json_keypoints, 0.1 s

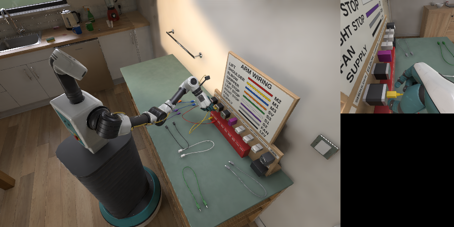R 623 -404 181, 49 -38 -79, -69 -72 -8, 15, tips 16 25 125, 15 67 125, 6 44 74, -10 40 66, -21 40 59. Base. Camera -195 -769 1039, 51 47 -72, 63 -78 -6
{"arm": {"points": [565.0, -359.0, 275.3, 635.5, -391.5, 182.1, 611.2, -417.1, 179.3], "thumb": [16.0, 25.2, 124.5], "index": [15.1, 67.4, 125.1], "middle": [6.5, 43.8, 74.4], "ring": [-10.3, 40.4, 66.1], "little": [-21.3, 39.5, 59.4]}, "base": [0.0, 0.0, 0.000]}

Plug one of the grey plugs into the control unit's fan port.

{"arm": {"points": [550.4, -349.9, 299.0, 620.8, -382.4, 205.8, 596.6, -408.0, 203.0], "thumb": [15.0, 25.2, 124.5], "index": [14.9, 66.7, 124.7], "middle": [6.3, 44.0, 74.0], "ring": [-10.3, 40.6, 65.9], "little": [-20.9, 39.6, 59.4]}}
